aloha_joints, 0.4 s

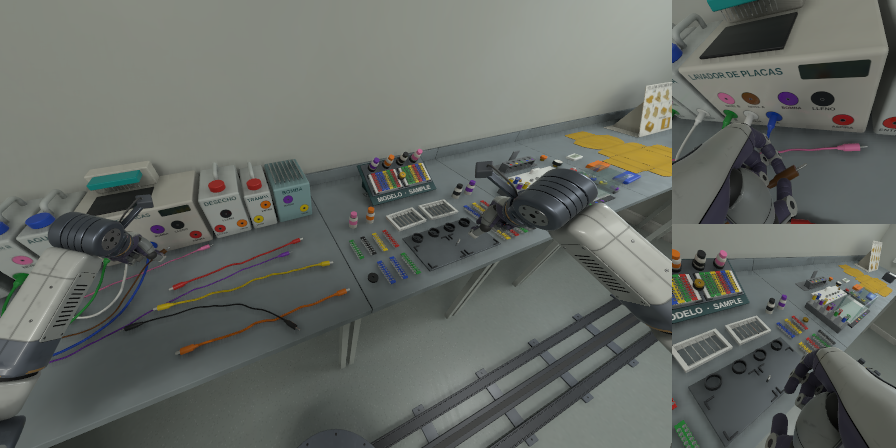R joints 38 62 -25 123 43 -96 84, 530 -342 194, 19 22 -96, 74 -67 0, 13, tips 17 27 107, 18 67 107, 6 43 74, -10 40 66, -21 39 59. L joints 10 51 6 109 33 -91 70, 519 476 95, 17 -26 -95, -54 -83 13, 0, tips 18 -39 105, 18 -59 108, 7 -45 62, -11 -43 55, -22 -42 51. Torso joints 712. Base. Head 0 43. Camera 133 0 579, 73 0 -68, 0 -100 0
[0.183, 0.892, 0.103, 1.894, 0.582, -1.590, 1.215, 0.00, 0.018, -0.039, 0.105, 0.018, -0.059, 0.108, 0.007, -0.045, 0.062, -0.011, -0.043, 0.055, -0.022, -0.042, 0.051, 0.671, 1.078, -0.438, 2.150, 0.752, -1.671, 1.459, 0.13, 0.017, 0.027, 0.107, 0.018, 0.067, 0.107, 0.006, 0.043, 0.074, -0.010, 0.040, 0.066, -0.021, 0.039, 0.059, 0.712, 0.000, 0.000, 0.000, 0.000, 0.750]

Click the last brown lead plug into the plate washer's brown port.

[0.235, 0.884, 0.141, 1.826, 0.580, -1.755, 1.394, 0.00, 0.022, -0.066, 0.082, 0.025, -0.030, 0.083, 0.007, -0.044, 0.063, -0.010, -0.043, 0.056, -0.021, -0.041, 0.051, 0.667, 1.078, -0.438, 2.150, 0.750, -1.668, 1.460, 0.14, 0.018, 0.027, 0.107, 0.018, 0.067, 0.107, 0.006, 0.043, 0.074, -0.010, 0.041, 0.066, -0.021, 0.039, 0.060, 0.713, 0.000, 0.000, 0.000, 0.000, 0.750]
